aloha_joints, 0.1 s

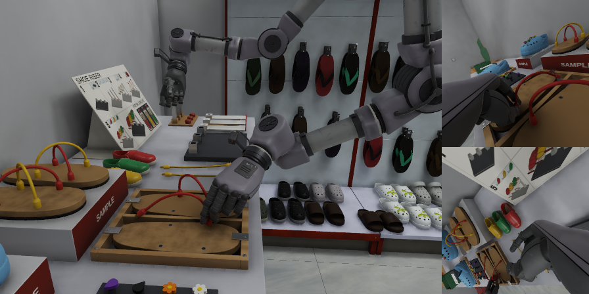R joints 34 -5 64 44 -96 71, 567 -32 202, -30 94 -13, 34 -2 -94, 11, tips 15 29 124, 22 65 126, 5 44 74, -11 40 66, -27 38 59. L joints -21 -3 85 -70 -49 118, 352 349 36, 38 17 -91, -27 -92 -28, 0, tips 16 -48 121, 22 -65 128, 5 -44 120, -12 -43 56, -28 -40 51. Torso joints 619. Base. Camera 236 900 390, 16 -93 -34, -99 -17 0
[-0.367, -0.058, 1.488, -1.218, -0.855, 2.053, 0.00, 0.016, -0.048, 0.121, 0.022, -0.065, 0.128, 0.005, -0.044, 0.120, -0.012, -0.043, 0.056, -0.028, -0.040, 0.051, 0.595, -0.089, 1.112, 0.771, -1.671, 1.232, 0.11, 0.015, 0.029, 0.124, 0.022, 0.065, 0.126, 0.005, 0.044, 0.074, -0.011, 0.040, 0.066, -0.027, 0.038, 0.059, 0.619, 0.000, 0.000, 0.000]

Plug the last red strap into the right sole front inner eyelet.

[-0.339, -0.069, 1.453, -1.194, -0.898, 1.970, 0.00, 0.021, -0.080, 0.100, 0.019, -0.029, 0.113, 0.005, -0.036, 0.115, -0.012, -0.043, 0.056, -0.027, -0.040, 0.051, 0.590, -0.089, 1.122, 0.771, -1.675, 1.236, 0.11, 0.015, 0.028, 0.124, 0.022, 0.065, 0.126, 0.005, 0.044, 0.074, -0.011, 0.040, 0.066, -0.027, 0.038, 0.058, 0.618, 0.000, 0.000, 0.000]
